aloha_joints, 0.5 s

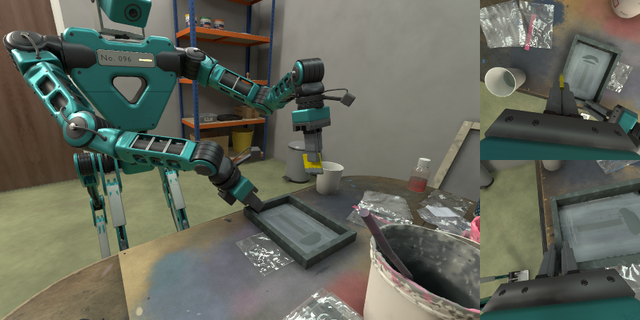R joints 49 -16 -52 43 -118 59 -54, 485 217 28, 0 67 -74, 100 0 0, 13. L joints 53 44 -36 84 -128 100 28, 549 350 161, 21 6 -98, 13 -99 -3, 6. Torso joints 33. Camera 905 -112 344, -79 51 -34, 54 84 2
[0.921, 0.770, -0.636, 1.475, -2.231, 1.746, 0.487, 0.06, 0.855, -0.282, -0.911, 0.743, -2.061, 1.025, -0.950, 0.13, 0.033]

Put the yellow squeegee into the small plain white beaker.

[0.941, 0.912, -0.587, 1.294, -2.125, 1.787, 0.334, 0.00, 0.856, -0.283, -0.911, 0.741, -2.060, 1.025, -0.950, 0.00, 0.033]
